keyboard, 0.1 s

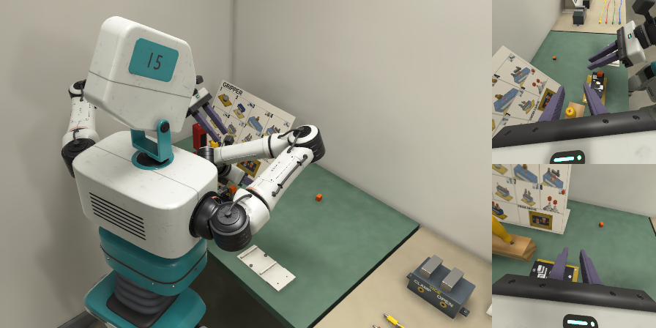R 42 913 1165, 49 70 52, 73 0 -68, 30. L -58 817 1305, 63 71 -31, -44 0 -90, 48. Base. Camera 1068, 2 59 81, 100 -4 0

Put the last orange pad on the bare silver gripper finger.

R> d21 f8 w5 q1
